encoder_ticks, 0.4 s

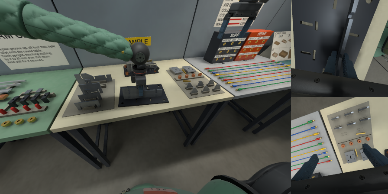R joints 153 68 -131 102 -66 104 -151, 643 -534 290, 0 0 -100, 0 100 0, 110. L joints 118 23 -109 121 -71 71 -1, 564 -56 42, 0 0 -100, -100 3 0, 17. Torso joints 477. Camera 143 -17 389, 73 -11 -67, -16 -99 0
3786,2821,561,3207,1294,3234,330,110,3396,2312,805,3429,1242,2857,2032,17,477

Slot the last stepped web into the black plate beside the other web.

3786,2821,561,3207,1294,3234,330,110,3396,2310,806,3430,1242,2856,2034,17,477
